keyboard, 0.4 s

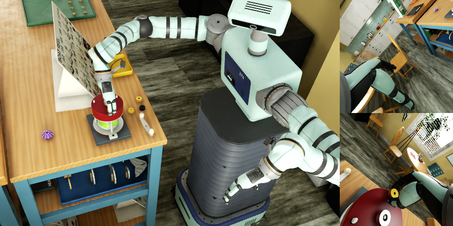R -139 1031 975, 0 100 1, 25 1 -97, 22, tips 13 23 104, 20 58 105, 5 58 105. L 277 941 583, 0 100 0, 92 0 39, 81, tips 13 10 103, 18 -89 104, 3 -90 105. Base. Camera 1188, 6 73 68, 100 -8 0

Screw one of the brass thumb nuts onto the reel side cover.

R> d2 f1 e50 x21 thumb 1 18 -8 index -1 -10 -4 middle -1 -11 -5
